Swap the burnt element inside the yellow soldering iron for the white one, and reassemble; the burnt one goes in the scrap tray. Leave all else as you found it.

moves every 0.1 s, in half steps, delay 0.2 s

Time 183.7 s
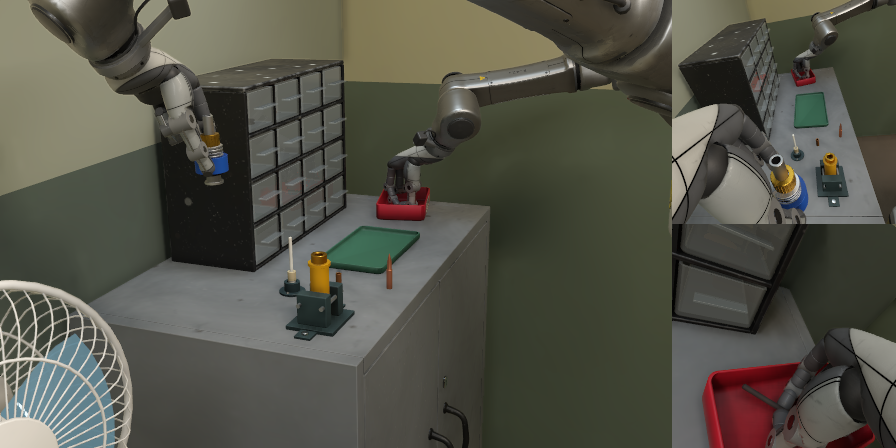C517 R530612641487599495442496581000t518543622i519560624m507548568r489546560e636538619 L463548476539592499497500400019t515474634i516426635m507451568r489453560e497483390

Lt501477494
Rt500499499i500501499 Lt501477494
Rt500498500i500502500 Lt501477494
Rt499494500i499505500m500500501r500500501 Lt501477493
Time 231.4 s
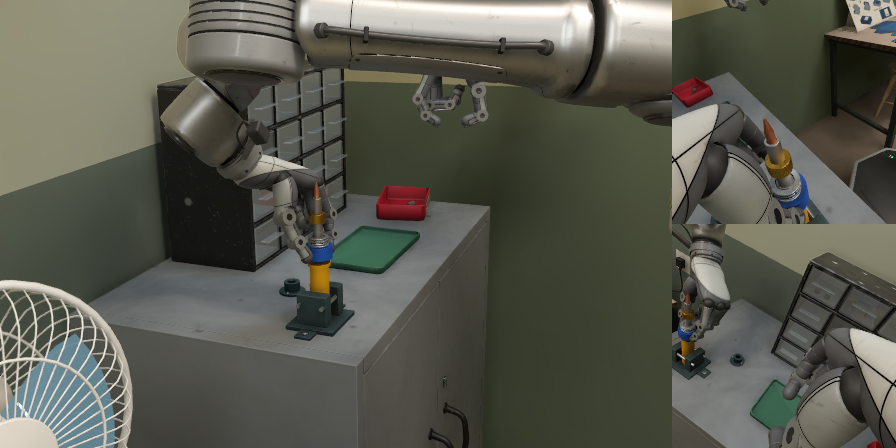C517 R542554554495597477403500523016t516528622i518574624m507547580r489543571e632517621 L491587508526592471423501436017t515472634i516425635m507453573r489456564e482509433

L512504501498620501500t501478494m500500497e523518620
L512506497498618501500t501478494m500499497r500499498e525510597
L512504497499620503500t501478494e526490585
L511506495499620503500t501478494r500498499e532448580
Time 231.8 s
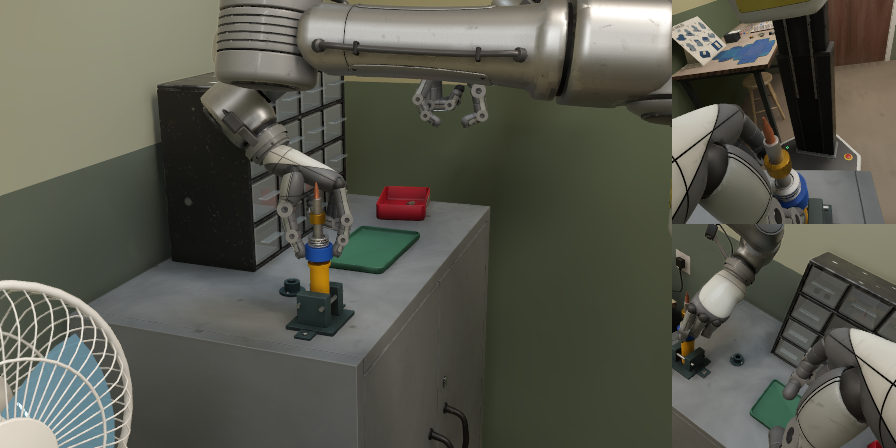C517 R543554554495597477403500523016t516528622i518574624m507547580r489543571e632517621 L492587508494592462402501518018t515473634i516426635m507452569r489455561e486512456

L509506491499618503500t501478494e535424568
L506504490499618503500t501478494e531428545
L504504489500620500500t501478494e522442523
L501506488500620500500t501478494e509456496
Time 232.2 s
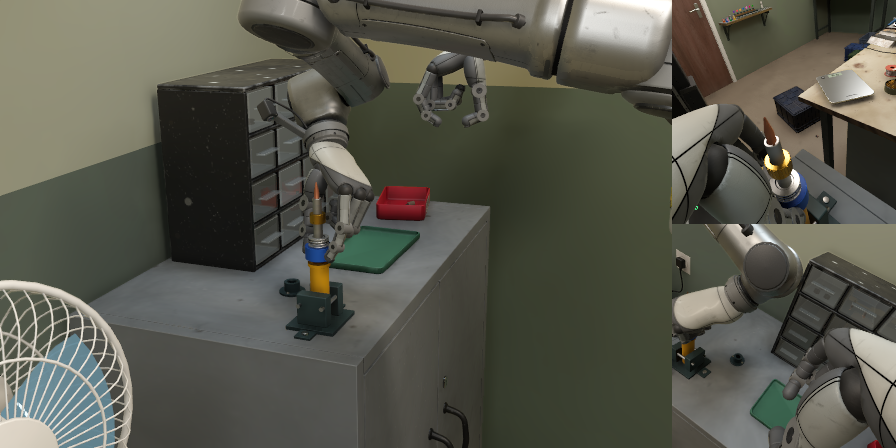C517 R543554554495597476403500523016t516528622i518574624m507547580r489543571e632517621 L492587508466592482452500588018t515472634i516425635m507452568r489453560e492499468

L500504487500616500500t501479494e496470473
L499504489500606500500t501478494e490480461
L497504490500592500500t501478494
L498502492502572499500t501478494
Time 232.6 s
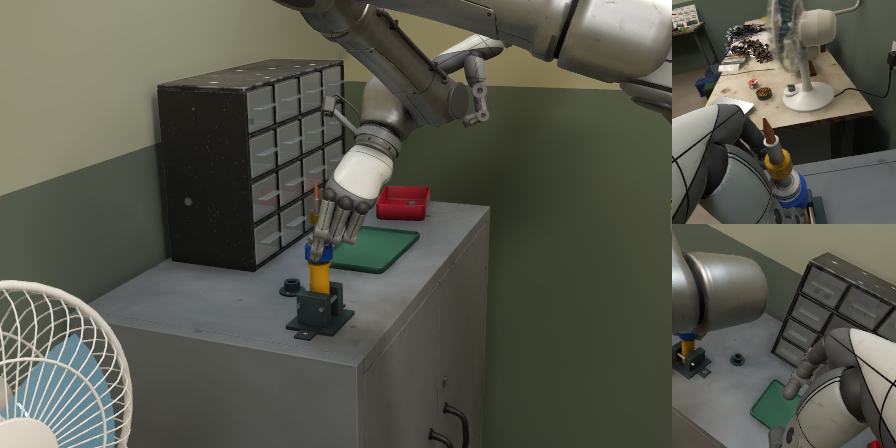C517 R543554554494597476403500523016t516528622i518574624m507547580r489543571e632517621 L492587508464592513534500594018t515472634i516425635m507452568r489453560e492491463

L499500494502552499500t501478494
L500500496500528500500t501478494
L501500497501510502500t501478494
Lt501478494
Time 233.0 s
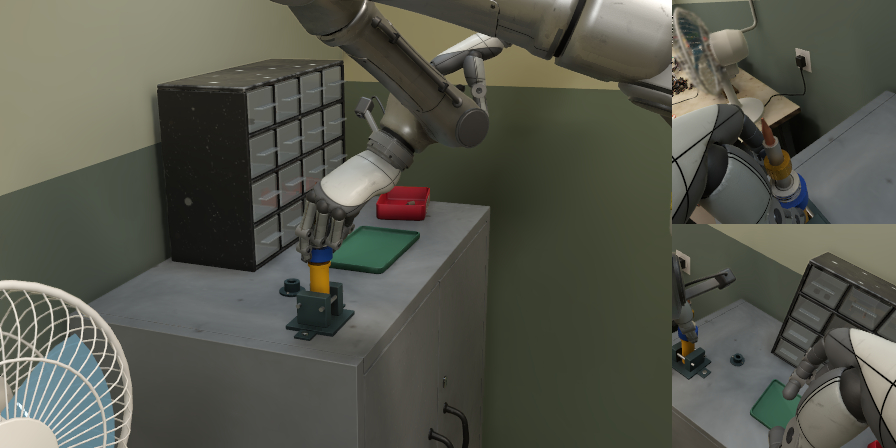C517 R542554554495597476403500523016t516528622i518574624m507547580r489543571e632517621 L492586508472592526567500574018t515473634i516426635m507452568r489453560e490489456

Lt501478494
Lt501483496i503516496
L501498497t500494499i501506499
L501496497500498500500t500501500i499500500
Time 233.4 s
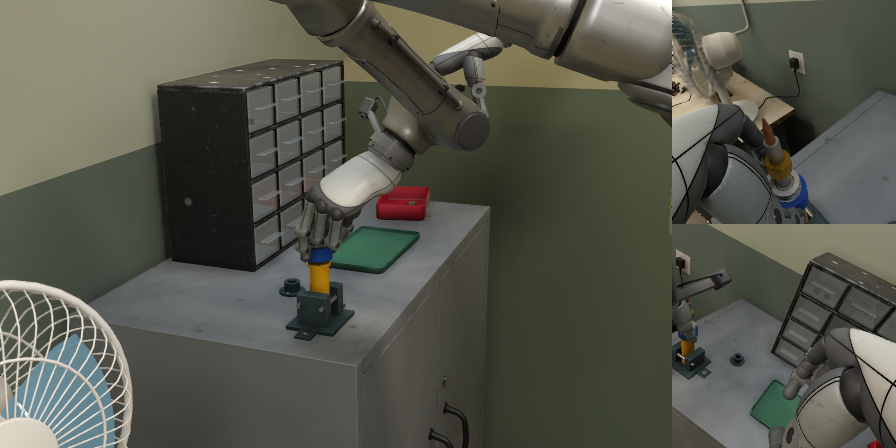C517 R543554554495597476403500523016t516528622i518574624m507547580r489543571e632517621 L492586508471592527568500573018t515473634i516425635m507452568r489453560e490489455

L501498497500482500500i499499500
L502498499500462500500i500499500
L504498503500438500500t500500499
L504498505500418500500t500502500i501497500
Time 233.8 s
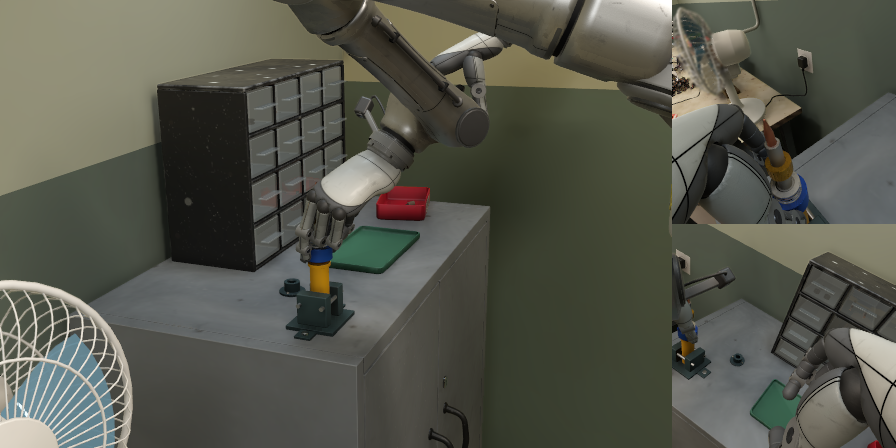C517 R542554554495597477403500523016t516528622i518574624m507547580r489543571e632517621 L492586508469592524561500579022t514475634i515424635m507452568r489453560e490489456

L503500505500400500500t500503500i500497500
L501500506499388498500e511526546
L501500506499384498500m500501504r500502503
L499498507500382500500m500501506r500501505
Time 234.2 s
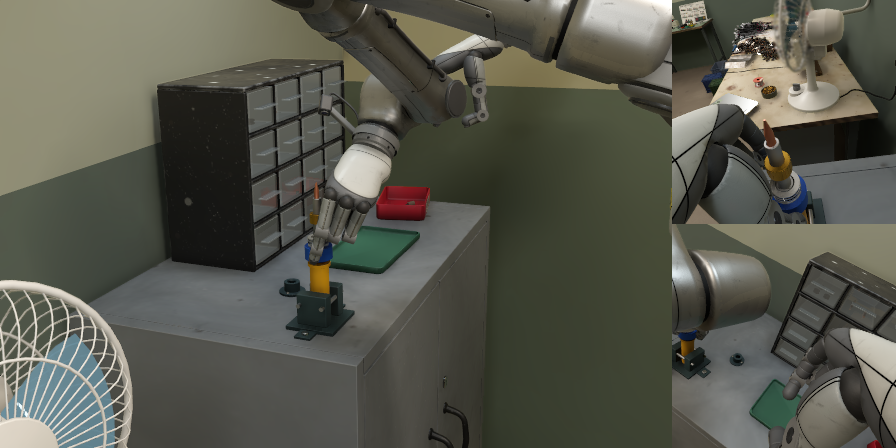C517 R543554555495597477403500523016t516528622i518574624m507547580r489543571e632517621 L492586508461592496490500599026t514478634i516421635m507452568r489453560e493493468

L496500502500382500500m500500506r500501506e494530501
L494500501499382498500m500500507r500501506
L494498501499382498500m500500506r500501505e482524468
L491498500500382500500r500502504
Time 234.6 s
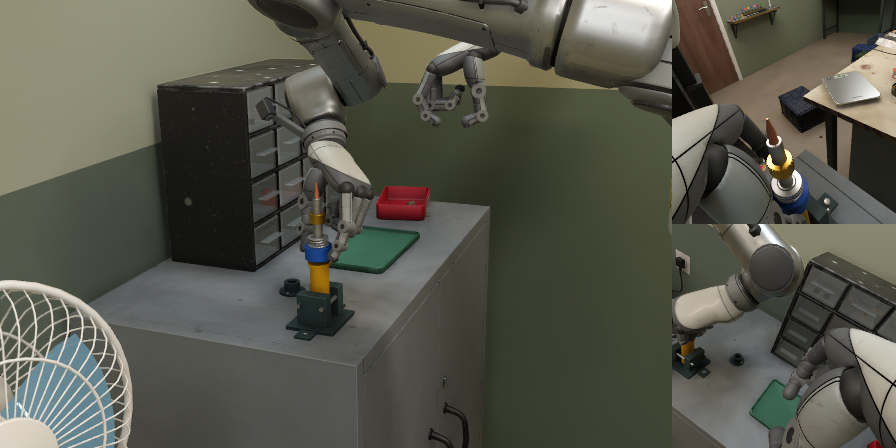C517 R543554554494597476403500523016t516528622i518574624m507547580r489543571e632517621 L492586509478592467417500556026t514478634i516421635m507452575r489455567e492499468

L489500496500382500500
L490500494502382499500m500500501e460540381
L491500491503382501500r500500501e462542358
L489500487501382502500e478526349
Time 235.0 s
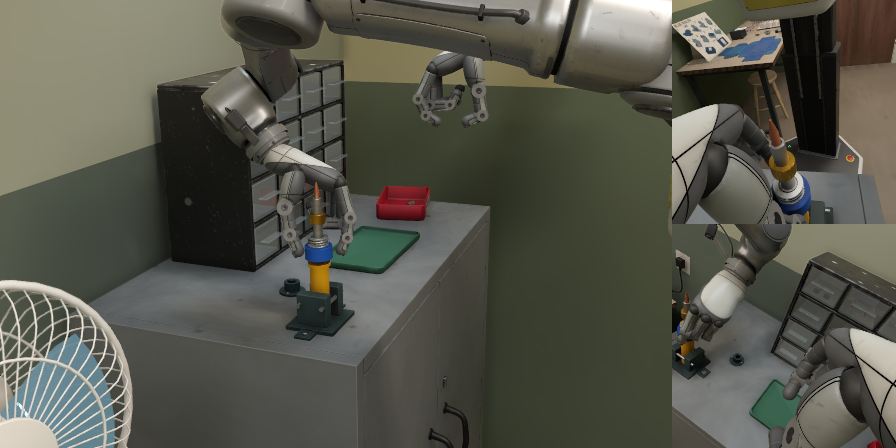C517 R543554555494597476403500523016t516528622i518574624m507547580r489543571e632517621 L492586509512592462404500471026t514478634i516420635m507453579r489457571e485503451

L492498488500380500500e495496356
L497498488502382499500e509468371
L498496492503392501500e518446400
L501498493504406503500e523430438
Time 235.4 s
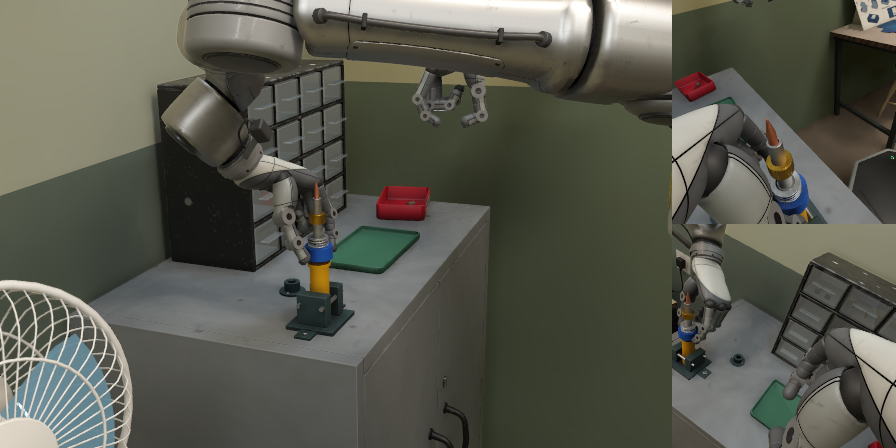C517 R542554554495597477403500523016t516528622i518574624m507547580r489543571e632517621 L491586508537591483461499408026t514478634i516420635m507453580r489457572e483502421

L502498495503428501500
L504498494503450501500
L503498496501472502500
hold
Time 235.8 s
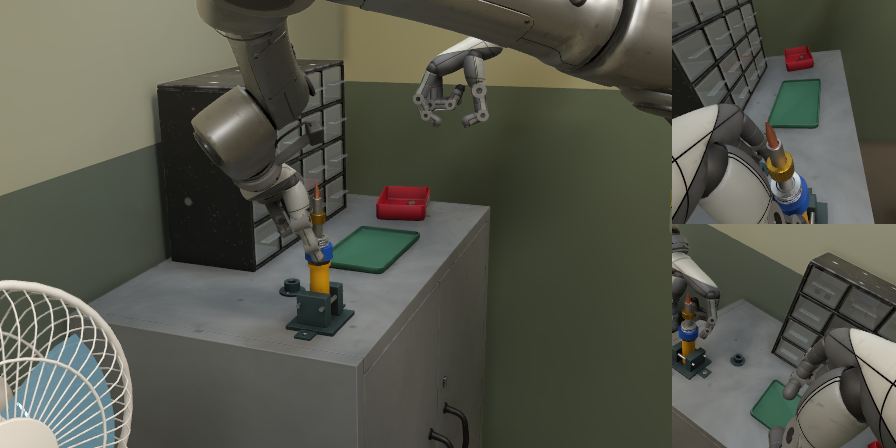C517 R543554554495597477403500523016t516528622i518574624m507547580r489543571e632517621 L491586508540592506515500401026t514478634i516420635m507453580r489457572e488487413

hold
hold
hold
hold
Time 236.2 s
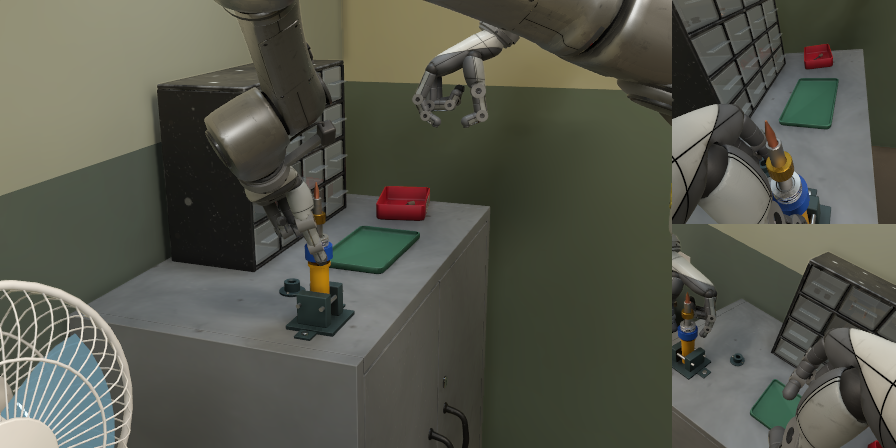C517 R542554554495597476403500523016t516528622i518574624m507547580r489543571e632517621 L491586508539592508520500402026t514478634i516420635m507453580r489457572e489484414

hold
L504498500
hold
hold
hold
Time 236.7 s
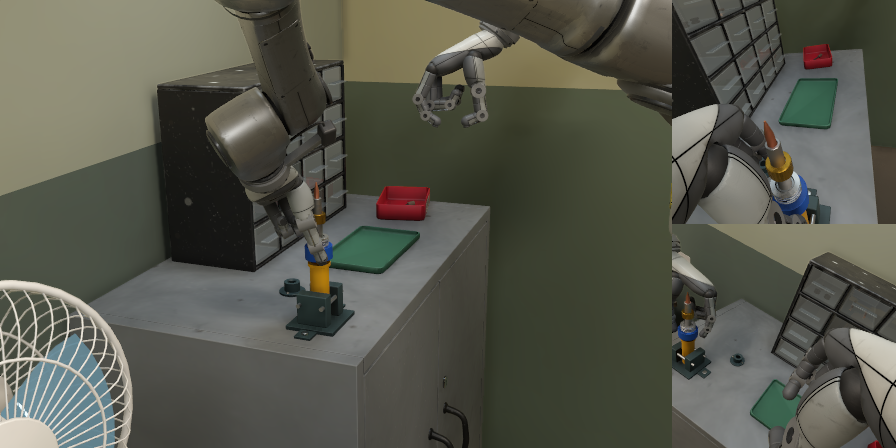C517 R542554554495597477403500523016t516528622i518574624m507547580r489543571e632517621 L491586508539592507519500402026t514478634i516420635m507453580r489457572e489483415

Lt500497500i500504500
L504498498500502500500t501495500i500505500
Li500505500
L502498499t500501500i500505500
L502498499500502500500t500497499i501504499
L502498499500504500500t501487497i502512497m500500498r500500497
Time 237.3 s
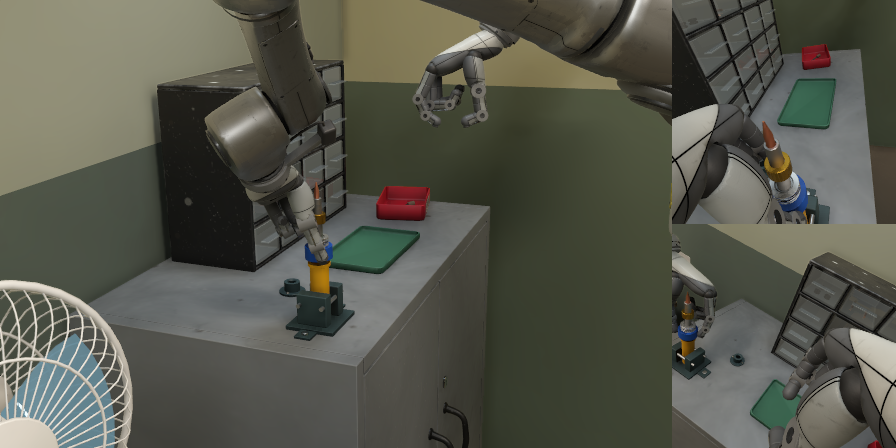C517 R542554554495597477403500523016t516528622i518574624m507547580r489543571e632517621 L492586508539592507518500402021t514476634i516424636m507453580r489457572e489484414

L502500499500518500500t502478495i503519494m500500496
L503502501500536500500t502477494i503521494r500500497e482564491
L501502502500558500500t502477494m500500497r500500497
L503502505500580500500t502478494i502521494m500500497r500500497e474586544
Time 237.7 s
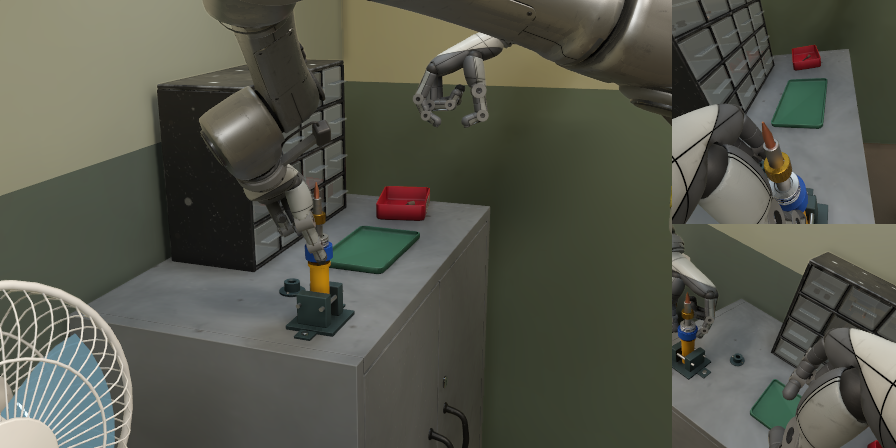C517 R543554554494597477403500523016t516528622i518574624m507547580r489543571e632517621 L492586508539592501504499400018t515474634i517426635m507453576r489457569e487491412

L503504507502600499500t502478494m500500497r500500497e477576585
L506506508502612499500t502479494i502522493m500500497r500500497e482568618
L508506507500618500500t502479494m500500497r500499497e492556635
L509504505500618500500t502479494m500500497r500499497e505538638
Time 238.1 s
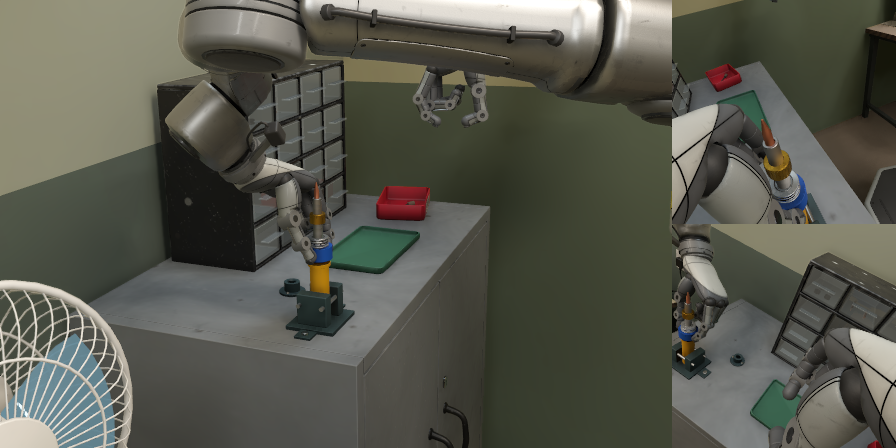C517 R542554554495597477403500523016t516528622i518574624m507547580r489543571e632517621 L492587508533592480448500415018t515473634i516426635m507453573r489456565e483503421

L511504504499620498500t502479495m500500497e516528634
L510504502498620501500t502479495m500499497r500499498e522522618
L512504501498620501500t502478495e526510603
L513504498499620503500t502479494r500499499e527488587
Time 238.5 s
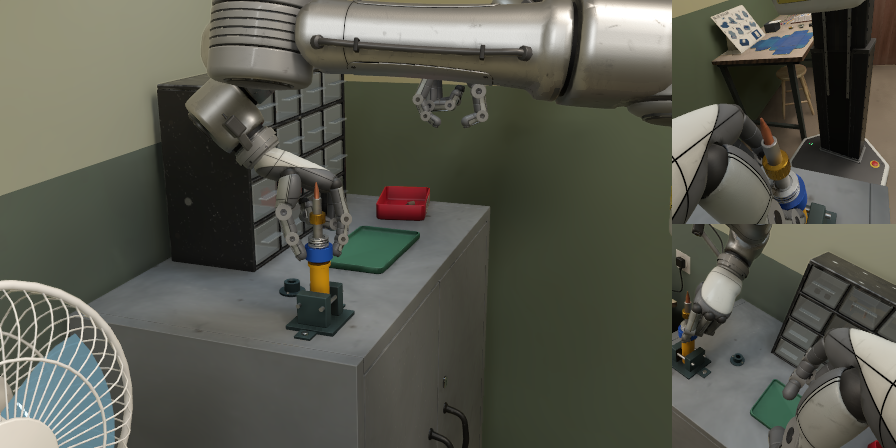C517 R542554554495597477403500523016t516528622i518574624m507547580r489543571e632517621 L492587508507592462401501485018t515474634i516426635m507453569r489455562e483511446

L512504497499620503500t502478494i503521494r499499499e530458576
L509504496498620501500t502478494e535432568
L507504492498620501500t502478494e528436544
L506504490500620500500t502479494e512460512
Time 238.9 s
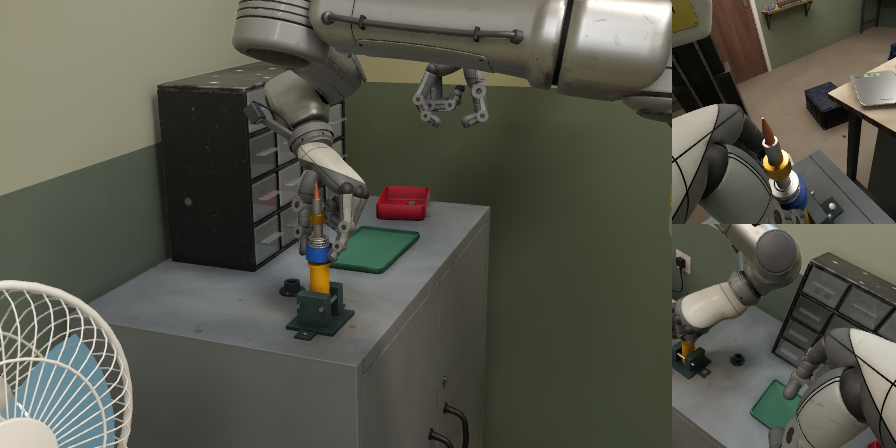C517 R542554554495597477403500523016t516528622i518574624m507547580r489543571e632517621 L492587508471592475434500575019t515473634i516426635m507452568r489454560e490503466

L504504489500618500500t501479494e500476487
L502504490500616500500t501479494e492482470
L502504490500608500500t501479495e486488458
L500504491500594500500t501479494e485488452
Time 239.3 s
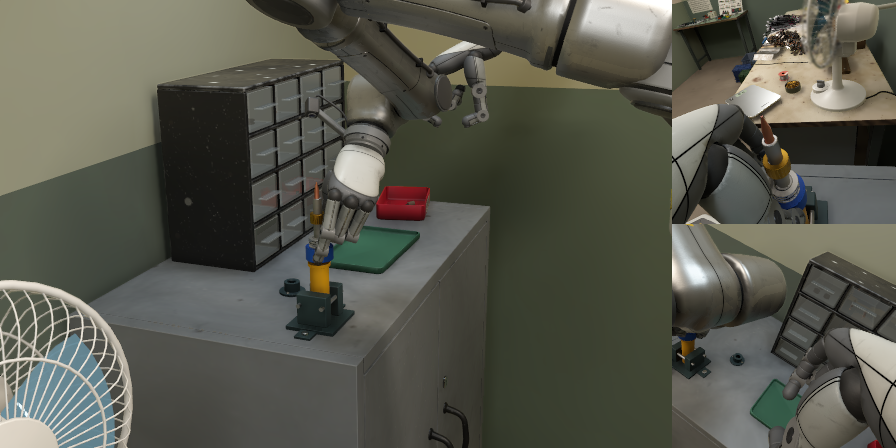C517 R543554554495597476403500523016t516528622i518574624m507547580r489543571e632517621 L492587508462592506515500599018t515473633i516426635m507452568r488454560e491495464

L501502493502572499500t501479494
L502500495502552499500t501479494i503522493
L503500496500528500500t501479494
Lt501479494
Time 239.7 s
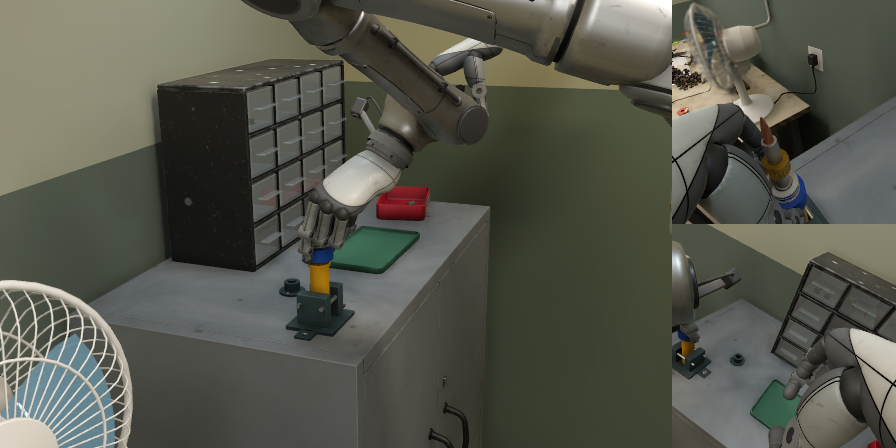C517 R542554554495597476403500523016t516528622i518574624m507547580r489543571e632517621 L492587508471592525565500576018t515473633i516426635m507452568r488454560e488492454

Lt501479494
Lt501479494
Lt501484496i503517495
L503498496t500495499i501506499
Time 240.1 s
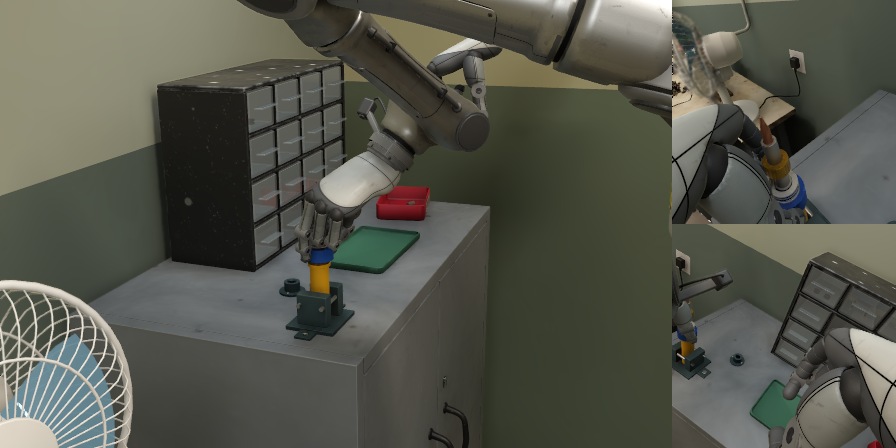C517 R542554554495597476403500523016t516528622i518574624m507547580r489543571e632517621 L492587508472592526568500573018t515473633i516426635m507452568r488454560e488492453

L503496496502498499500t500501500i500499500
L504496498500482500500
L504498500500462500500
L505498502500440500500t500500499i500499500
L504498505500420500500t500502500i500497500
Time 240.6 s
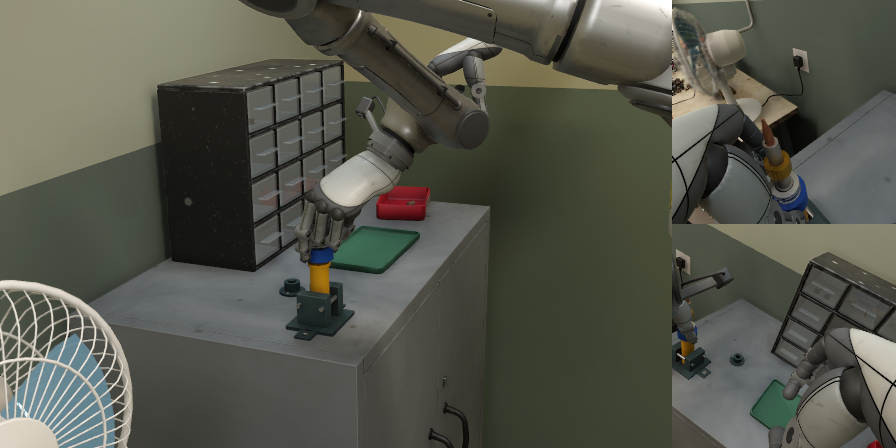C517 R542554554495597477403500523016t516528622i518574624m507547580r489543571e632517621 L492586508471592525564500577022t514475634i516424635m507452568r488454560e488492454

L503498505498400501500t500503500
L501500506498388501500t500502500
L499500507500382500500t500501500m500501504r500502504e509526536
L498500505500382500500m500502508r501503507
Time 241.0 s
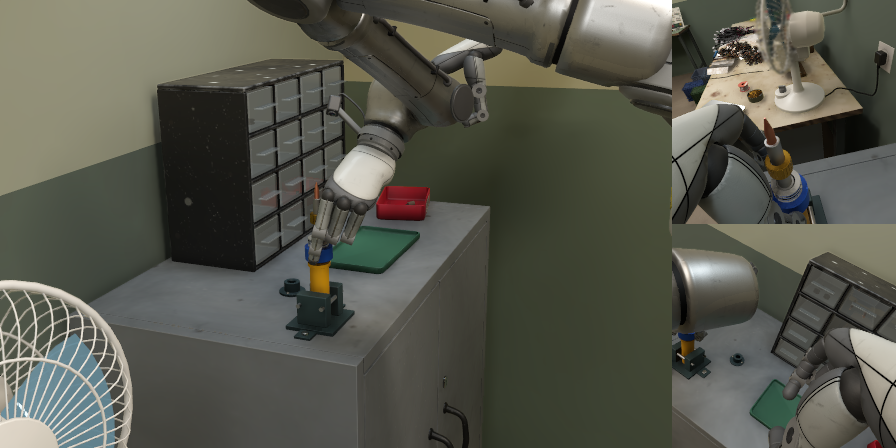C517 R543554554495597477403500523016t516528622i518574624m507547580r489543571e632517621 L492586508461592500501500600025t514477633i516421635m507452568r488454560e491497466

L497498504500382500500m500502508r501503507e496526500
L494498501499382498500t500500501m499500507r501501506
L491498500500382500500m499499505r500500504e482524468
L490500498500382500500m500500502r500499503e480510450
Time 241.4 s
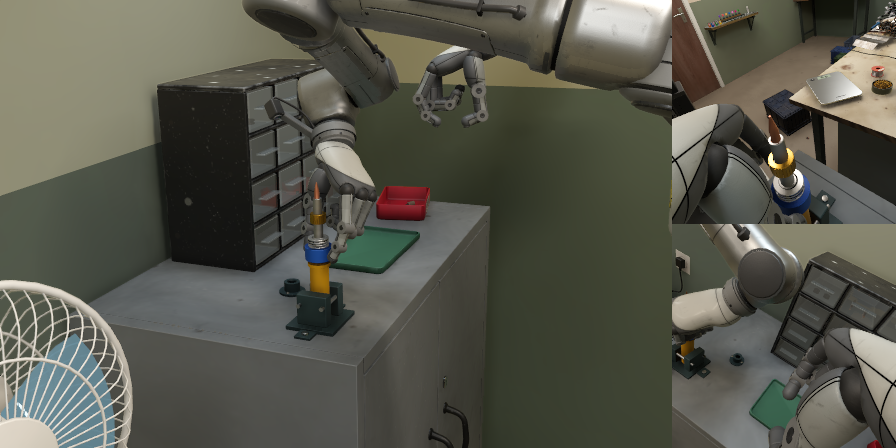C517 R543554555495597476403500523016t516528622i518574624m507547580r489543571e632517621 L493586509475592470423500564025t514478633i516421635m507454576r489457567e491501467

L489500496502382499500m500500502e474508428
L488498494503382501500e466522390
L489500492501382502500e469528366
L490500489500380500500e480520349
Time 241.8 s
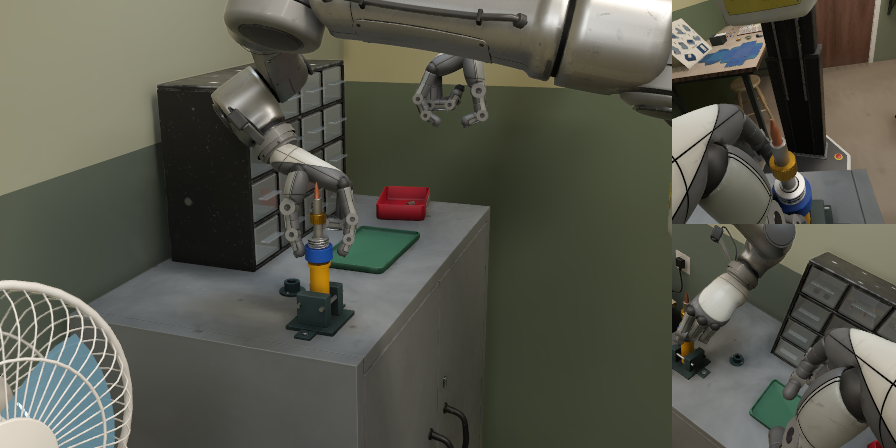C517 R543554555494597476403500523016t516528622i518574624m507547580r489543571e632517621 L492586509507592461402500482025t514478634i516420635m507454579r489456571e485503451

L494498487502380499500e494496354
L496498487503382501500e509464371
L497498490503394501500e519444402
L500498491503408501500e523432438
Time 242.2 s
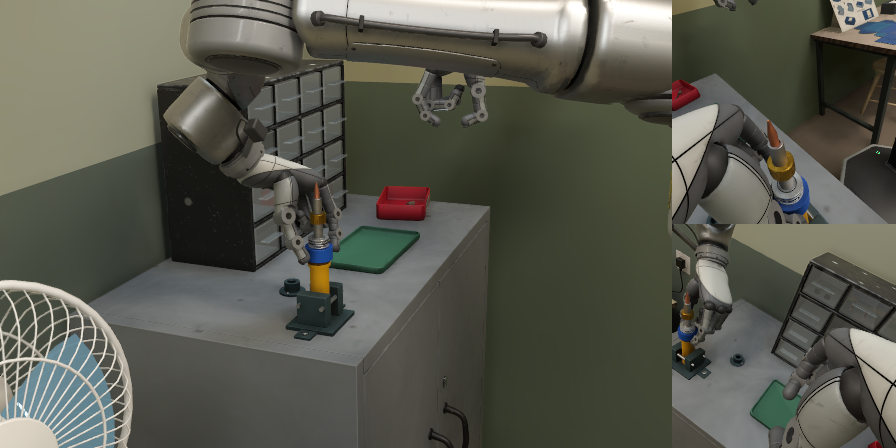C517 R542554554495597476403500523016t516528622i518574624m507547580r489543571e632517621 L492587509535592480451499413025t514478634i516420635m507454580r489456571e483501421

L501498493501428502500
L502498495501448502500
L503498496501472502500
hold
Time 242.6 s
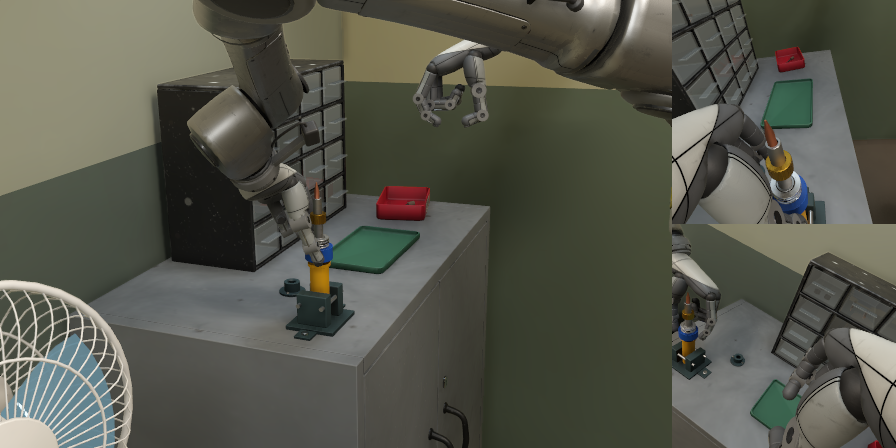C517 R543554554495597477403500523016t516528622i518574624m507547580r489543571e632517621 L492586508540592502507499400025t514478634i516420635m507454580r489456571e487490413

hold
L501498497501500502500
hold
hold
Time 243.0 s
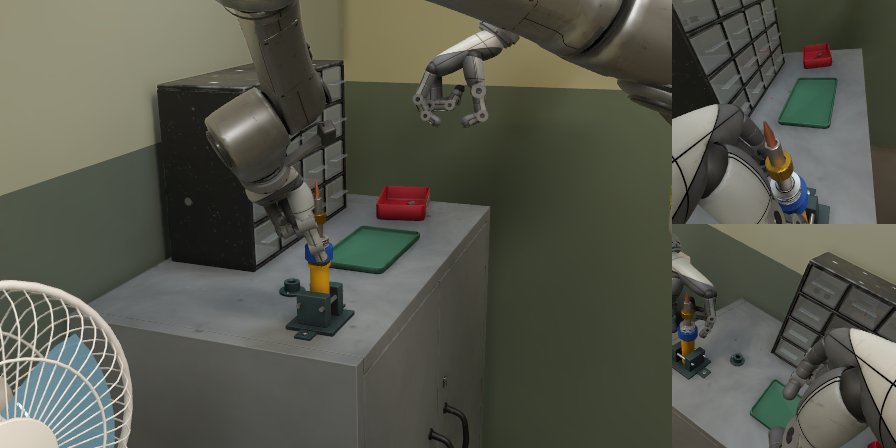C517 R542554554495597476403500523016t516528622i518574624m507547580r489543571e632517621 L492586508539592507519499402025t514478634i516420635m507454580r489456571e489483415

Lt500497500i500501500
L502500499500502500500t501494500i500505500
hold
L502498499t500499500i500505500
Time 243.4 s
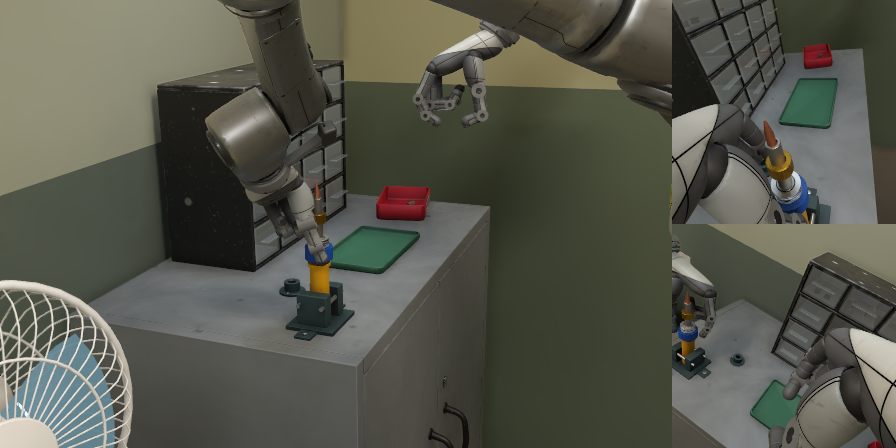C517 R542554554495597477403500523016t516528622i518574624m507547580r489543571e632517621 L491586508539592507519500402022t514476634i516421635m507454580r489456571e489484415

L503498501500502500500i500505500
L503498501500506500500t501491498i501508498m500499499
L503500501500518500500t502481495i502515496m500500497r500500497
L503502501501534502500t503474492i503521493m500500496
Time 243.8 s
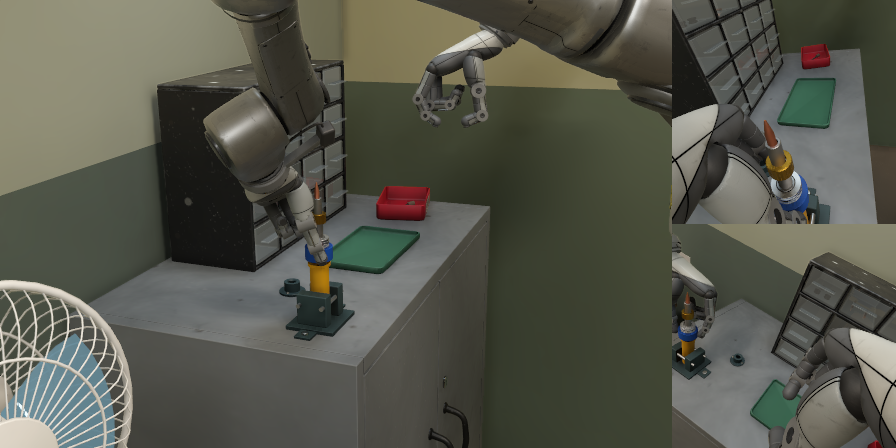C517 R542554554495597477403500523016t516528622i518574624m507547580r489543571e632517621 L491586508539592506517500401020t514475635i516425635m507453580r489456571e489485414

L501502502500558500500t502475493i503520494r500500497e477580511
L502502504500580500500t502476493m500500497r500500497
L506504508502600499500t502478494i503521494m500500497r500500497e476580583
L508506507501612497500t502478494m500500497r500500497e482566620
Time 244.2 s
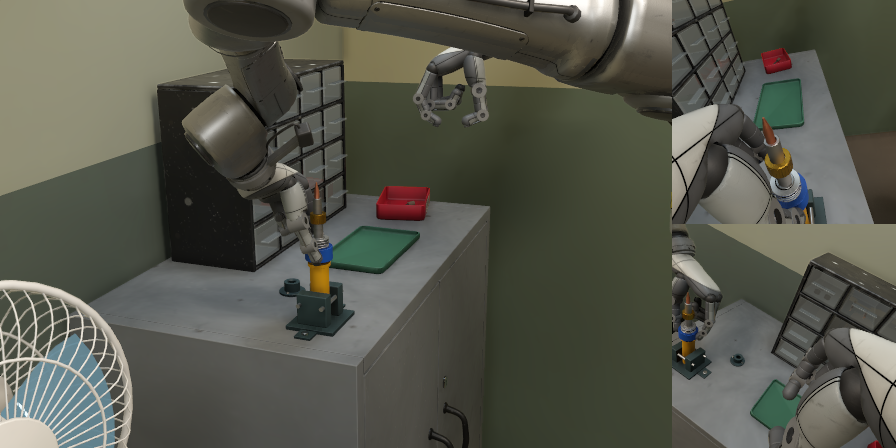C517 R542554554494597477403500523016t516528622i518574624m507547580r489543571e632517621 L491587508537592490476499403017t515473634i517425635m507453576r489456567e484500416

L510504506499618498500t502478494m500500497r500499497e493554637
L512504506500620500500t502478494i503522494m500500497r500499497e505542638
L512504503500620500500t502478494m500500497r500499497e515532631
L513504500498620501500t502478494m500499497e521522621
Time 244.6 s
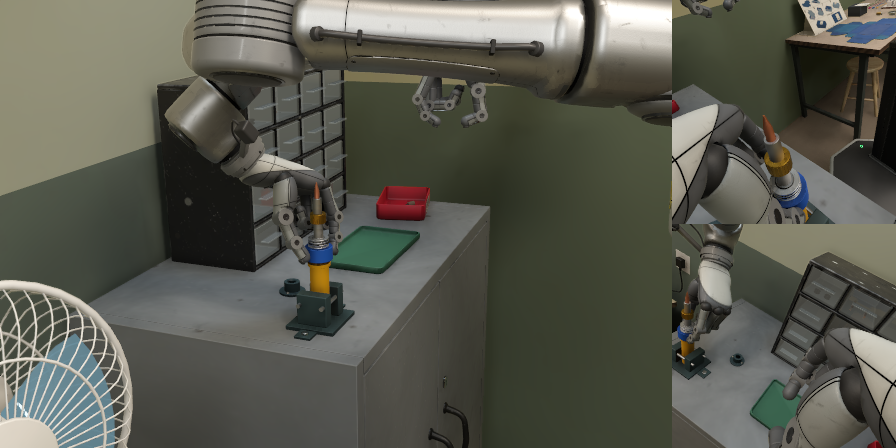C517 R542554554495597477403500523016t516528622i518574624m507547580r489543571e632517621 L492587508518592466411500454017t515472634i517425635m507453572r489455563e483510440

L513504498498620501500t502478494r500499498e525512601
L513504496498620501500t502478494m500499498e527490587
L513504494498618501500t502478494m500499499r499499499e531456578
L510504493498620501500t502478494e535430568
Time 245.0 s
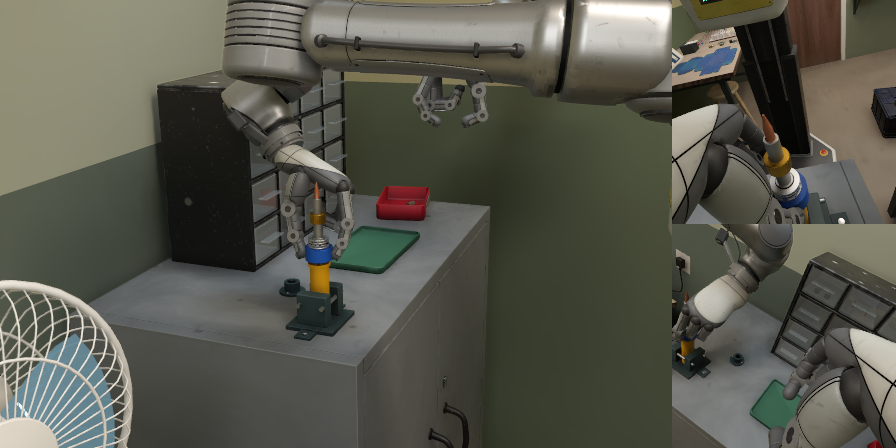C517 R543554554495597477403500523016t516528622i518574624m507547580r489543571e632517621 L492587509485592465408500540018t515473634i517425635m507452568r489454560e487510460

L506504490498620501500t502478494e527438542
L506504488498620501500t502478494e512460512
L503504488500618500500t502478494e500476487
L500504487500616500500t503478494i502522493e491480469
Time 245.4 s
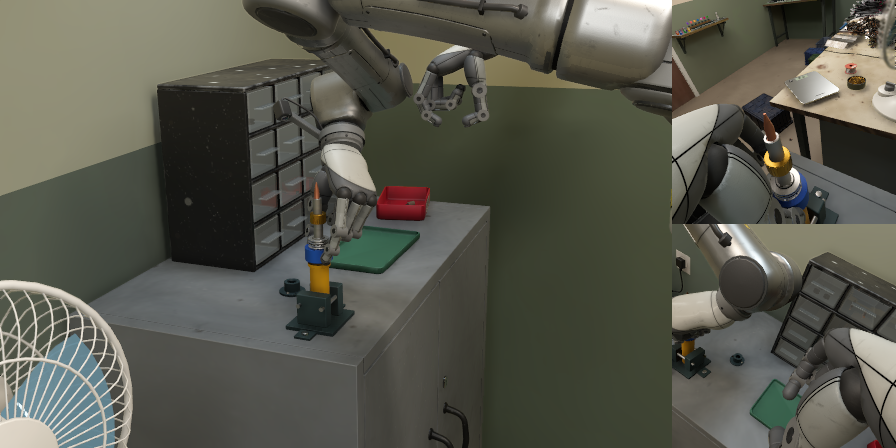C517 R543554555494597476403500523016t516528622i518574624m507547580r489543571e632517621 L492587508462592490473500596018t515472634i518425635m507452568r488454560e492498468

L498504487500608500500t502478494e489482459
L497504490500594500500t502478494e485490450
L498500492500572500500t503478494e485496452
L499498494500552500500t503478494e491494462
